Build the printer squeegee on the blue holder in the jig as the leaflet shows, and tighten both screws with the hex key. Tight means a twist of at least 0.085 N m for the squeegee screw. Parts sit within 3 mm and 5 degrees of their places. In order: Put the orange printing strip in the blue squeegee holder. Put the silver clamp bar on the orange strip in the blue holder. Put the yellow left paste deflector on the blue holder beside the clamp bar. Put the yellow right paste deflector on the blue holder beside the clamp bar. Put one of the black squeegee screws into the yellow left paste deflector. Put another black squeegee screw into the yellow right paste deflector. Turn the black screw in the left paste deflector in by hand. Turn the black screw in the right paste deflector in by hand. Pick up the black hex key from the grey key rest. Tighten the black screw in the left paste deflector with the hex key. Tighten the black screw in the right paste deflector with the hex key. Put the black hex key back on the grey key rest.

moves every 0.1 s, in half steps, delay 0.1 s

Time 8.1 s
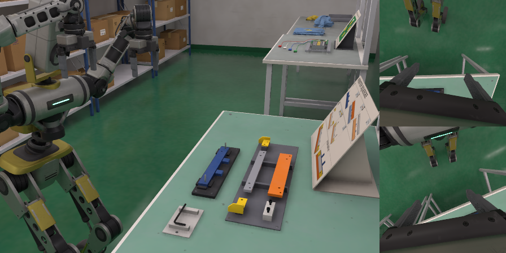C522 R406581566500600500557500582110e349549527 L454594615500600500557500582110e435559682

hold
R500494500 L500496500
R500482500e500482500 L500482500e500482500
R500466500e500464500 L500466500e500464500
R500454500e500456500 L500452500e500454500
R500446500e502456504 L500446500e498454496
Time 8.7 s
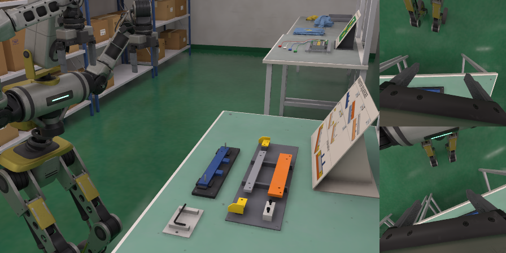C522 R406575565500600500557500582110e349546527 L454589615500600500557500582110e434556681

R500450500e500458503 L500450500e500456497
R499458502e500458500 L500458500e500458500
R500460500e500458500 L500460500e500458500
R500462500e500458500 L500462500e500458500
R500472500e498460496 L500472500e502462504
